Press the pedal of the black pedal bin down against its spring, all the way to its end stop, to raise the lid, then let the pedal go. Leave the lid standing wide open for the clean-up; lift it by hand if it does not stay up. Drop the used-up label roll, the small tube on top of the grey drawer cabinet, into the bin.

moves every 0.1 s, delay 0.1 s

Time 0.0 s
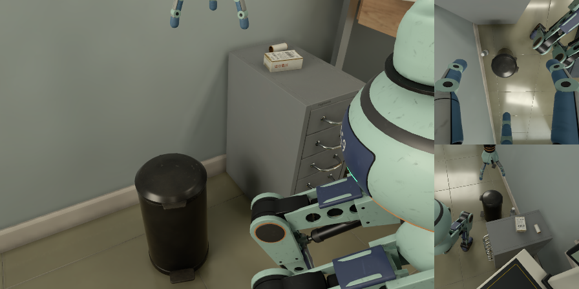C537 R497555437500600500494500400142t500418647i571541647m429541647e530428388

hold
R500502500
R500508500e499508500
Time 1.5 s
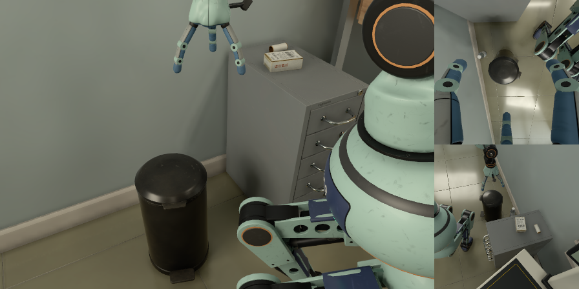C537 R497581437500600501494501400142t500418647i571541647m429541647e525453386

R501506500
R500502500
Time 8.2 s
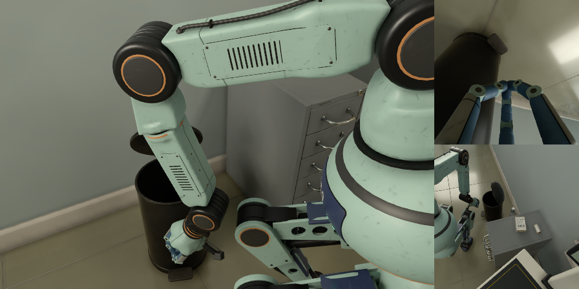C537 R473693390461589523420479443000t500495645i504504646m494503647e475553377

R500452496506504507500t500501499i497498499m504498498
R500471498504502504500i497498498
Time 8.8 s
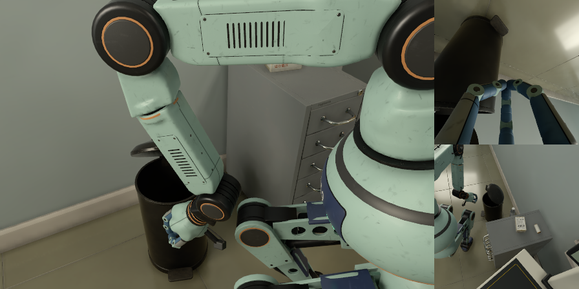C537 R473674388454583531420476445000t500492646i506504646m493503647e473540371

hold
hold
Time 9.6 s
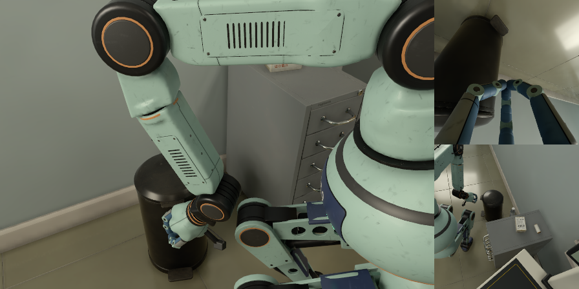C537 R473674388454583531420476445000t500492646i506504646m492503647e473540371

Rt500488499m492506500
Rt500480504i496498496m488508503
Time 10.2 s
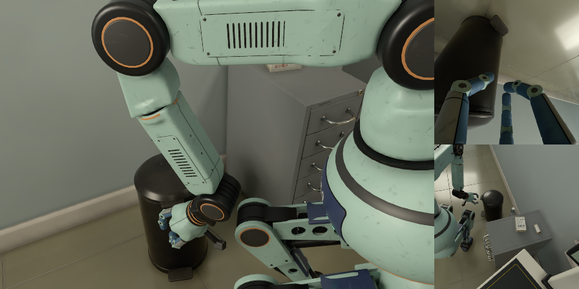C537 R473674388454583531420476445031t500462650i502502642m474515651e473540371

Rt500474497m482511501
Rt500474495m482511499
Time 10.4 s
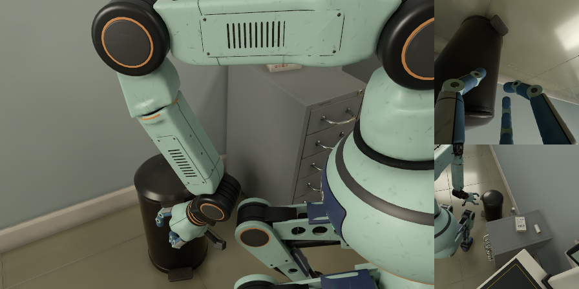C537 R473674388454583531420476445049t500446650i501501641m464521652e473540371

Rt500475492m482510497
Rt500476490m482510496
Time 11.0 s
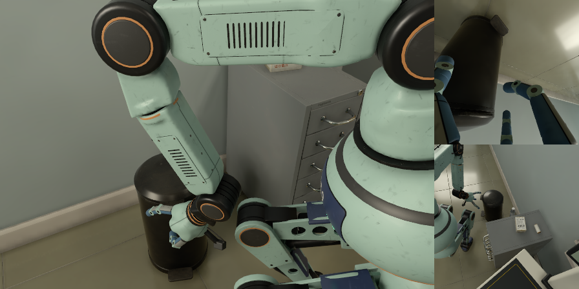C537 R473674388454583531420476445104t500401636i501501641m431540647e473540371

R499495520506503501500t500493496m484509489
R499495520505503501500t500493495m485508488
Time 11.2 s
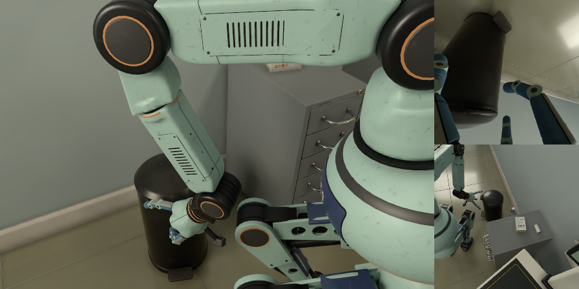C537 R473673392454582535419477446116t500395633i501501641m421546642e473540372

R500496519505502501500t500493495m487508488
R499496518505502501500t500493494m491506491
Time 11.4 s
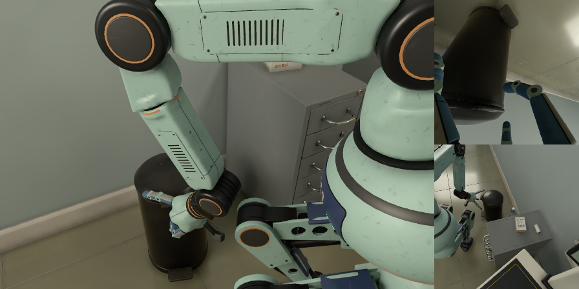C537 R473672396454580539418479447126t500391630i501501641m412551635e473540374

R499494514504502501500m495503495
R499492508502501500500
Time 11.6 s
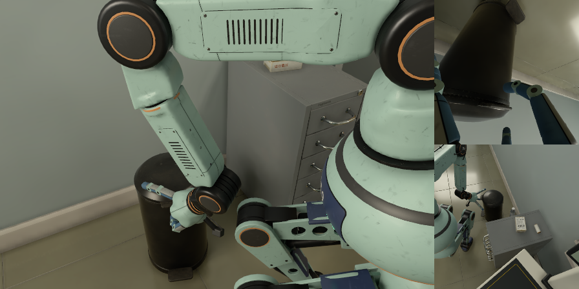C537 R472671400454578542418480447135t500386626i501501641m405555629e474540376

R499489504
R500486502500501500500
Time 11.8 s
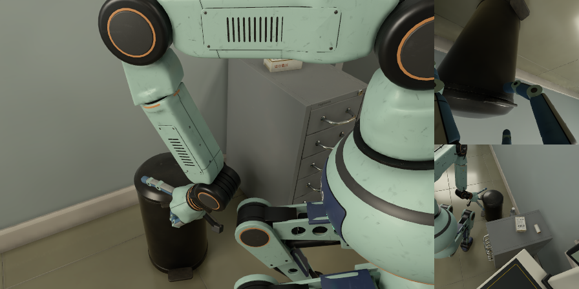C537 R472670402454577544417481447137t500384624i501501641m403556627e474538377

R500480503t500501500
R499474504499502501500
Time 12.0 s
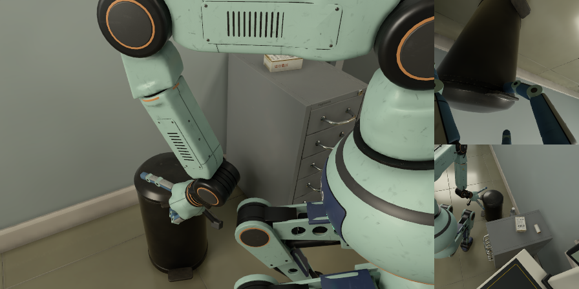C537 R472667403455577544417481448137t500384624i501501641m402556627e474535378

R499465507497503502500t500502501i497499499
R498458510495503503500t500503502i495499499
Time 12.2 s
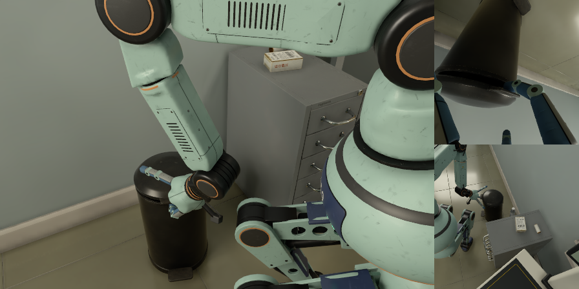C537 R472661404455577544416480449138t500385624i503501642m402556627e474530378

R497454515494503503500i493498497
R497453519493503503500i491498496
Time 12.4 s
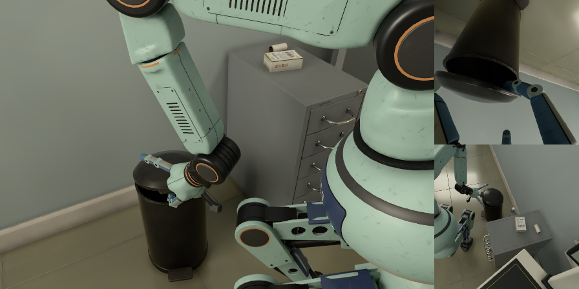C537 R472653406454578542416477451137t500386625i503501643m402556627e476520381

R496455525493503502500i490497494
R495458529494502501500i491497493
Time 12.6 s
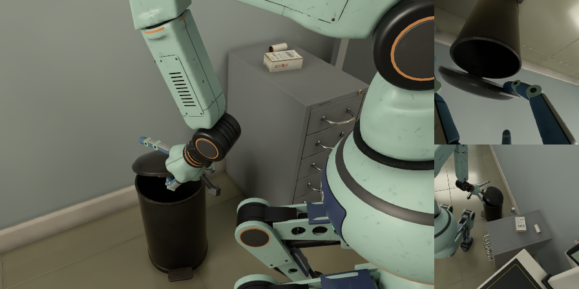C537 R471642409453579539415473455135t500388626i501501642m402556627e480508385

R494462533496502501500i495497494
R494466535498503500500i500498497
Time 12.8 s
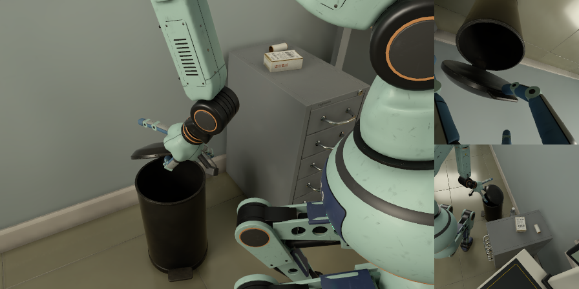C537 R470633415453581536415470457136t500388626i496500640m402556627e486497390

R494469538500503498500i506500501
R493473541502503497500i510502505
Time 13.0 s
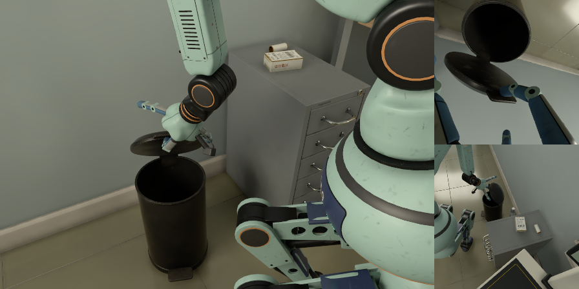C537 R469626423454581536414469460137t500388626i496498637m402556627e492488393

R492477544504503497500i512504507
R492482544504503497500i507504506
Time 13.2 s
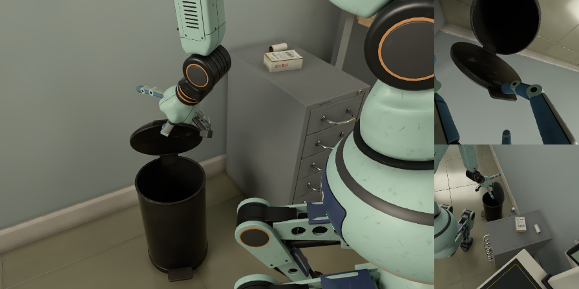C537 R468620431456582538412471461135t500388626i502499639m402556627e497483394

R493488540503503498500i500504504
R494493535503502498500i492502500
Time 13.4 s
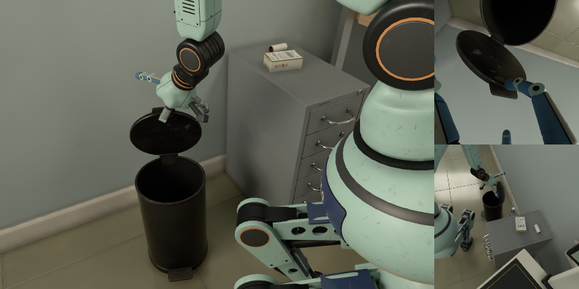C537 R466616441459582541411474462139t500388626i508501644m402556627e500480396

R495497527502502498500i486501496
R496499521i484498492
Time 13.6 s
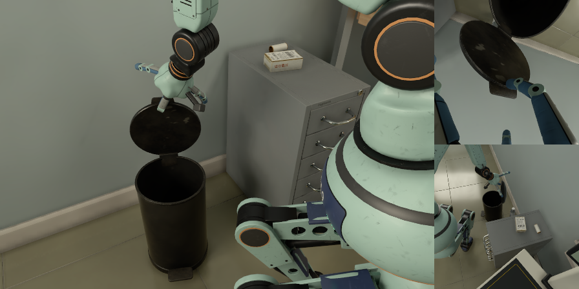C537 R465614449461581543410476463139t500388626i507503646m402556627e501480398

R498499512501501499500i485495490
Ri494493493
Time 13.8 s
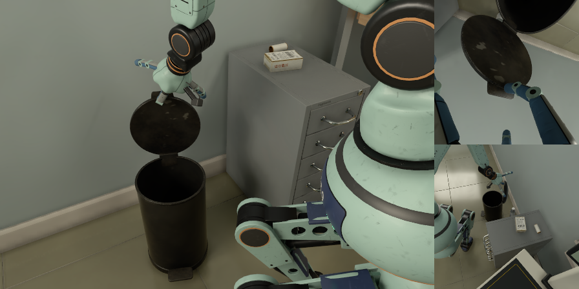C537 R464614454462582544409477464137t500388626i497504642m402556627e502481400

R500500500i504497500
Ri509500504
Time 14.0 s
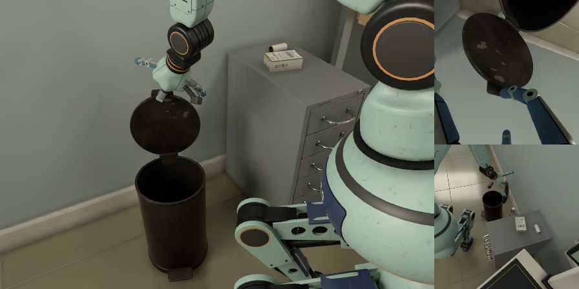C537 R464614455463582544409478464141t500388626i490500636m402556627e502481400

R501497499t500518513i524511509m525486517
R504480491498502499500t500542521i543523509m537479520
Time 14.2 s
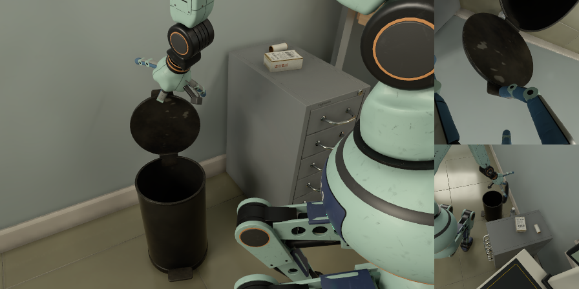C537 R464614455463581545409478464138t500388626i495498638m402556627e502481400

R509463485495504497500
R519458492494505494500t500528507i525514502m521488506
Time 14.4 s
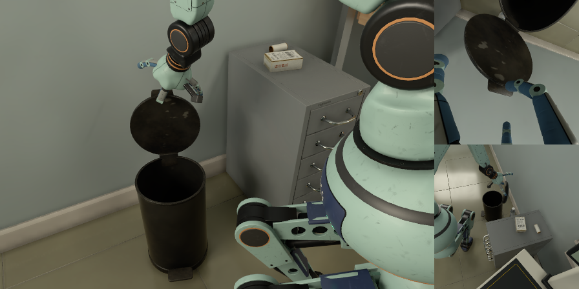C537 R465610453464582544409478466116t500406639i513507645m422545641e504477398

R529459505495506492500t500516501m513492501
R534467517496506491500t500511500m511493500
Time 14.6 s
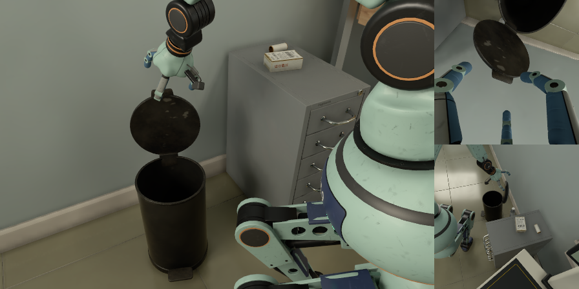C537 R468601451469585542407480470105t500429647i534519647m438536646e509469393

R537472525497507490500t500511500m510494500
R539478531497507490500t500511500m511494500
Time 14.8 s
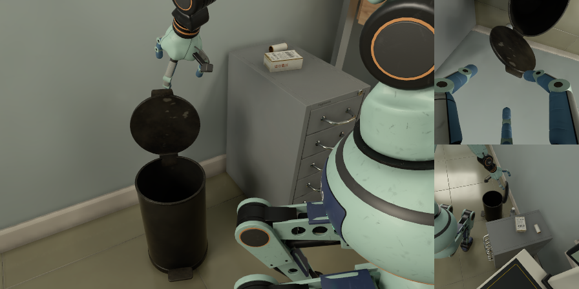C537 R476594454476588541404485474096t500438647i537521647m445531646e515464391

R540481534498506491500t500511500m511494500
R539484536497505492500t500509500m511494500
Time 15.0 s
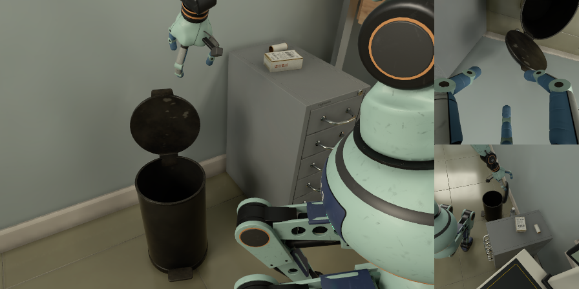C537 R484589460484590540402492480087t500444647i537521647m451528646e519461391

R538486536497505492500t500509500m505497500
R538488536497506492500t500505500m504497500
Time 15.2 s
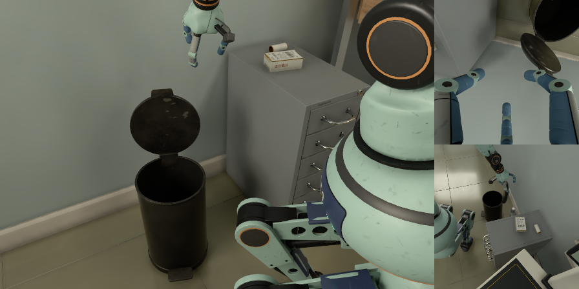C537 R493585467491592538401497483078t500451647i537521647m458524646e522460393

R539489537496506492500t500501500i499499500m502499500
R537492537495505493500t500504499i493496498m508496499
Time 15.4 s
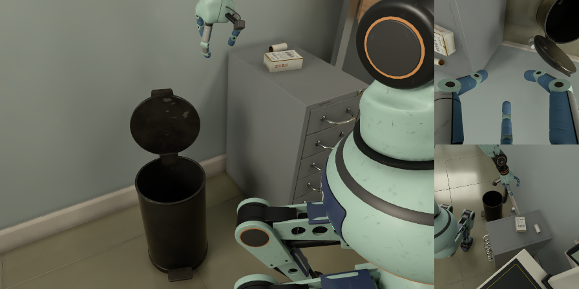C537 R501582475498593536401502488073t500455647i537521647m460523646e524461397

R538493538495505494500t500501500i499500500m501500500
R538494538495504495500t500501500i502501500
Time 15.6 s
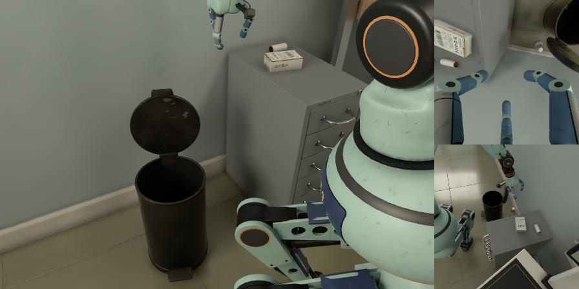C537 R509581483503595532401507491070t500456646i536520646m463522646e526462401

R536496537494504497500m498501501
R537498538494505498500
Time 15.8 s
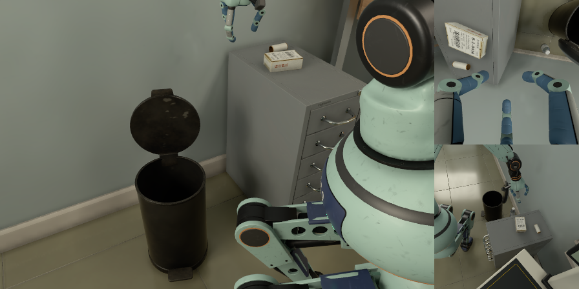C537 R518579491508596528401510494068t500457646i535520646m463521646e528465407

R538500539493505499500
R536503538493504500500
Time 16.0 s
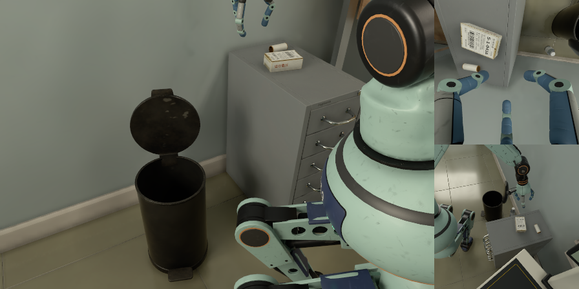C537 R526579499510597522401511497070t500457646i537521646m462522647e531468414

R535507538493504501500
R534512537493504502500
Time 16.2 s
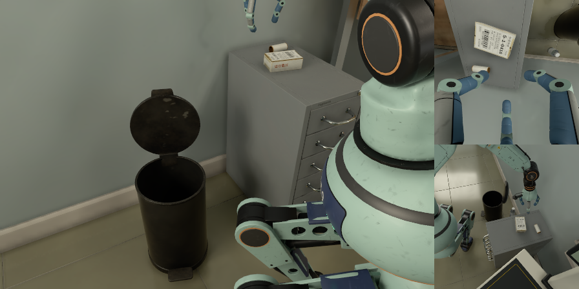C537 R534579507511598516401511499070t500457646i537521646m463522647e535474422

R533516536492504503500
R526518529493504504500
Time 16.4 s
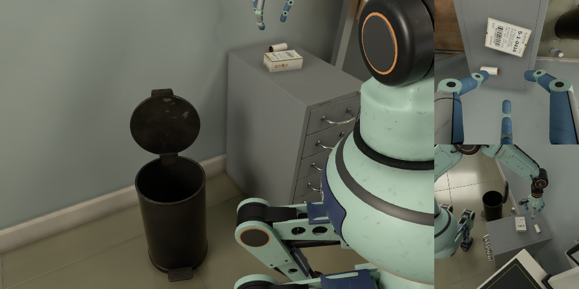C537 R542582515509599510400509502070t500457646i537521646m463522647e540481431

R520519522495503504500
R514519515496502503500
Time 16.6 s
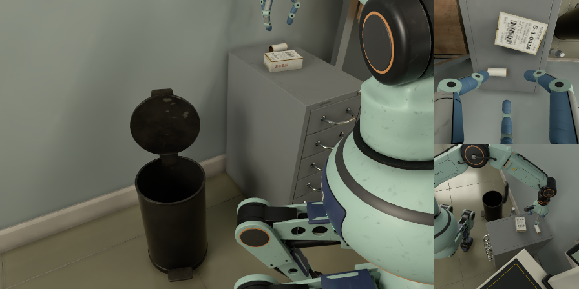C537 R548586522507600504400507504070t500457646i537521646m463522647e545490439

R512518511497502503500
R506511506
